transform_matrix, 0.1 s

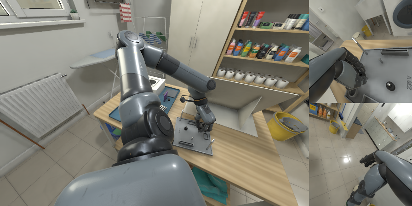R 379 -420 372, 1 0 -100, 100 1 1, 96, tips 17 -13 122, 29 106 123, 6 107 125, -18 107 121. L 382 346 48, -1 -4 -100, -29 96 -4, 9, tips 17 -33 123, 24 -58 125, 6 -58 124, -14 -42 57. Base. Head 77 42. Camera 68 81 518, 17 73 -66, 98 -22 0
right matrix: -0.005 1.000 0.011 0.379 1.000 0.005 0.002 -0.420 0.002 0.012 -1.000 0.372; gripper: 0.096; thumb: 0.017 -0.013 0.122; index: 0.029 0.106 0.123; middle: 0.006 0.107 0.125; ring: -0.018 0.107 0.121
left matrix: -0.957 -0.290 -0.008 0.382 -0.289 0.956 -0.040 0.346 0.019 -0.036 -0.999 0.048; gripper: 0.009; thumb: 0.017 -0.033 0.123; index: 0.024 -0.058 0.125; middle: 0.006 -0.058 0.124; ring: -0.014 -0.042 0.057
base: 0.000 0.000 0.000
head: 1.348 0.725

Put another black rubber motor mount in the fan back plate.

right matrix: -0.005 1.000 0.011 0.380 1.000 0.005 0.002 -0.419 0.002 0.011 -1.000 0.372; index: 0.029 0.106 0.124
left matrix: -0.957 -0.290 -0.008 0.382 -0.289 0.956 -0.040 0.346 0.020 -0.036 -0.999 0.045; gripper: 0.000; thumb: 0.018 -0.046 0.119; index: 0.023 -0.050 0.122; middle: 0.006 -0.053 0.122; ring: -0.013 -0.042 0.057
